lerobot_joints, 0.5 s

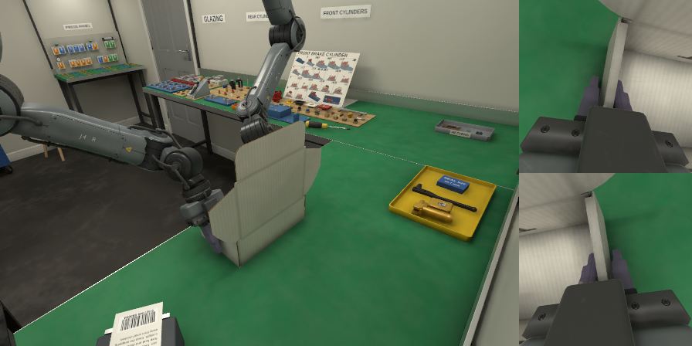R joints -7 20 -75 83 45 -45 41, 225 -69 24, 49 0 -87, -2 -100 -1, 22. L joints -3 35 -80 90 37 -44 52, 230 154 24, 49 -1 -87, -2 -100 1, 22. Torso joints 698. Base. Camera 651 -334 498, -63 59 -50, 71 70 -6
{"right_j1.pos": -7.0, "right_j2.pos": 20.0, "right_j3.pos": -75.4, "right_j4.pos": 83.1, "right_j5.pos": 44.9, "right_j6.pos": -44.7, "right_j7.pos": 40.6, "right_grip.pos": 23, "left_j1.pos": -2.6, "left_j2.pos": 34.5, "left_j3.pos": -80.1, "left_j4.pos": 90.0, "left_j5.pos": 37.1, "left_j6.pos": -43.7, "left_j7.pos": 52.1, "left_grip.pos": 23, "t1.pos": 698.3, "forward.pos": 0.0, "left.pos": 0.0, "turn_left.pos": 0.0}

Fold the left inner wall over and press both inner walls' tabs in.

{"right_j1.pos": -6.2, "right_j2.pos": 16.9, "right_j3.pos": -77.7, "right_j4.pos": 77.3, "right_j5.pos": 50.7, "right_j6.pos": -43.4, "right_j7.pos": 37.5, "right_grip.pos": 23, "left_j1.pos": -2.7, "left_j2.pos": 33.4, "left_j3.pos": -81.3, "left_j4.pos": 87.4, "left_j5.pos": 40.7, "left_j6.pos": -41.0, "left_j7.pos": 50.9, "left_grip.pos": 23, "t1.pos": 696.1, "forward.pos": 0.0, "left.pos": 0.1, "turn_left.pos": 0.0}
